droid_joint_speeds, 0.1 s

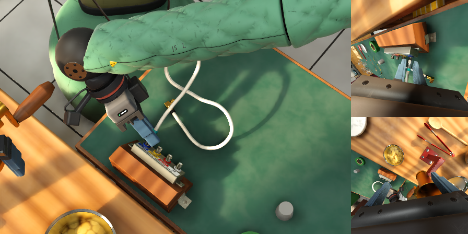R joints 100 33 -69 95 102 -116 66, 758 -121 1107, 0 0 -100, 0 -100 0, 110. L joints 110 29 -112 130 75 -101 27, 614 94 818, 40 44 -80, -83 -19 -52, 18. Torso joints 452. Camera 1021 157 1812, -40 -1 -92, 8 100 -5

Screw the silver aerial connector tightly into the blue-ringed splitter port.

[0.00, 0.01, 0.00, 0.01, 0.00, 0.00, 0.00, 0.00, -0.36, 0.40, 0.49, -0.47, 1.23, 0.40, 0.36, 0.77, 0.002]
